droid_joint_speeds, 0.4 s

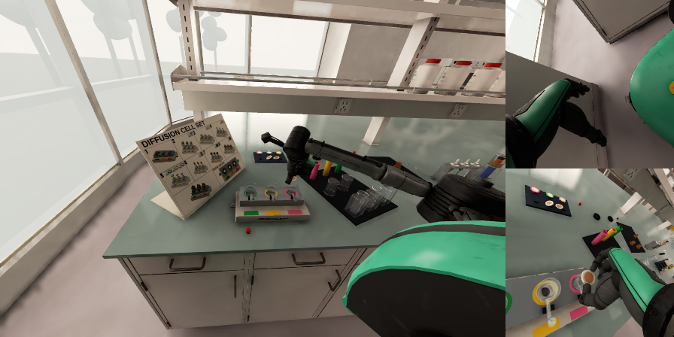R joints 39 77 -31 114 44 -99 93, 459 -455 978, 3 0 -100, 39 -92 1, 17, tips 18 24 107, 17 68 108, 6 45 64, -10 42 57, -22 42 52. L joints -25 9 0 60 3 0 -4, 131 312 419, -13 16 -98, -99 7 14, 96, tips 15 12 123, 21 -106 124, 4 -106 125, -13 -107 122, -28 -104 102. Torso joints 269. Base. Head -32 28. Camera 121 -48 1343, 70 -47 -54, -53 -85 5

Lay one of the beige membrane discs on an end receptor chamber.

[-0.06, 0.04, -0.02, -0.01, 0.01, 0.05, 0.00, 0.98, 0.000, 0.000, 0.000, 0.000, 0.000, 0.000, 0.000, 0.000, 0.000, 0.000, 0.000, 0.000, 0.000, 0.000, 0.000, 0.00, 0.00, 0.00, 0.00, 0.00, 0.00, 0.00, 0.00, 0.000, 0.000, 0.000, 0.000, 0.000, 0.000, 0.000, 0.000, 0.000, 0.000, 0.000, 0.000, 0.000, 0.000, 0.000, 0.000, 0.000, 0.000, 0.000, 0.00, 0.00]
